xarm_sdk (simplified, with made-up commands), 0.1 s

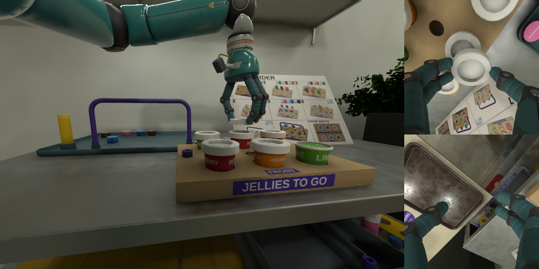R 420 -207 241, 0 0 -100, -1 100 0, 67, tips 0 -43 145, 12 42 146, -12 42 147. L 507 246 107, 10 -2 -99, 19 98 0, 51, tips 0 34 145, 12 -33 146, -12 -34 147. Base. Head 43 9. Camera 164 63 121, 72 67 -16, 68 -73 0
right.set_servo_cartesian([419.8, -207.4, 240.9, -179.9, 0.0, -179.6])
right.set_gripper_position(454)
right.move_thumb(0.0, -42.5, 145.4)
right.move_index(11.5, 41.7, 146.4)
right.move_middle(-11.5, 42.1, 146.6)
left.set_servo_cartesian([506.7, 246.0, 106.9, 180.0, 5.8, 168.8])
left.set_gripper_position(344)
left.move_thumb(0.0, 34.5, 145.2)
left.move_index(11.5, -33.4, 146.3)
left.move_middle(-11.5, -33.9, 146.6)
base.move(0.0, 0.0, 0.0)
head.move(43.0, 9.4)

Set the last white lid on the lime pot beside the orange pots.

right.set_servo_cartesian([420.0, -207.4, 240.4, -180.0, 0.0, -179.6])
right.set_gripper_position(457)
right.move_thumb(0.0, -42.8, 145.4)
right.move_index(11.5, 42.1, 146.4)
right.move_middle(-11.5, 42.6, 146.5)
left.set_servo_cartesian([497.6, 192.2, 112.8, 180.4, 5.5, 167.1])
left.set_gripper_position(243)
left.move_thumb(0.0, 21.9, 142.8)
left.move_index(11.5, -22.8, 144.3)
left.move_middle(-11.5, -22.8, 144.7)
